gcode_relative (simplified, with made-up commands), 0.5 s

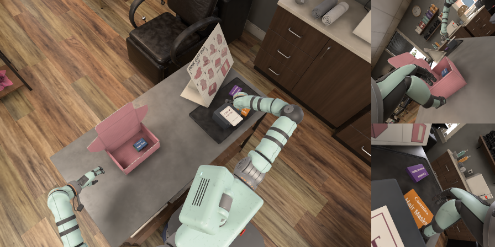R 332 -638 51, -17 -4 -99, 23 -97 0, 74, tips 13 -4 104, 18 83 105, 3 83 105. L 538 216 129, 7 -42 -90, -15 89 -43, 40, tips 13 -13 105, 18 -65 105, 3 -65 105. Base. Camera 76 171 1252, 30 -35 -89, -70 -71 4

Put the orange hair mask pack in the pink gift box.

T1 G91 G1 X-3.9 Y-1.7 Z-27.2 A0.0 B0.1 C-0.5 S73.3
T2 G91 G1 X0.2 Y-0.4 Z0.0
